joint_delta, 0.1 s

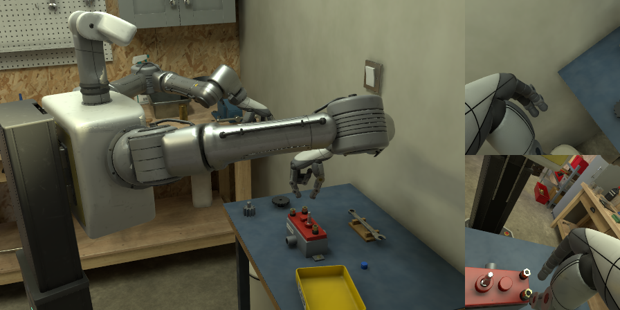R joints 89 63 -103 90 -38 71 73, 533 -184 125, 0 0 -100, -67 74 0, 10, tips 15 32 134, 16 69 136, 7 47 80, -11 43 71. L joints 73 62 -67 130 55 -74 70, 605 127 182, 0 0 -100, -95 31 0, 67, tips 12 -9 134, 26 -92 136, 6 -93 136, -11 -44 71. Torso joints 705. Base. Camera -232 -1016 692, 50 78 -37, 83 -55 -4

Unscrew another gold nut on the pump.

R494496499498498495497501t500500500i500500500m500500500r500500500 L500500500499500500500499t500500500i500500500m500500500r500500500 B500500500
